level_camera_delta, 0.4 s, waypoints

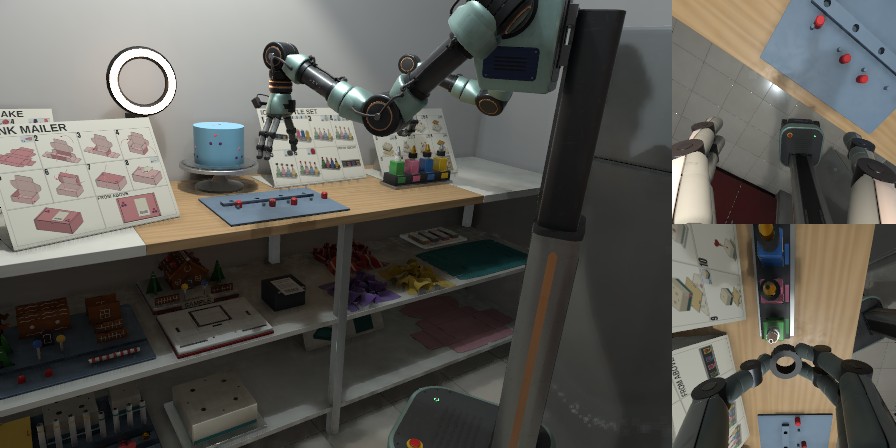R 262 251 1845, 0 100 0, 57 0 -82, 23, tips 0 -21 145, 12 20 146, -12 20 147. L -136 246 1310, 0 100 0, 45 0 89, 126, tips 0 75 145, 12 -74 147, -12 -74 147. Base. Camera 466, 2 32 95, 100 -6 0

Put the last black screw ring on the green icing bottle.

R495508512499547501485t500520491i500486495m500481493 L500500500 B500500500
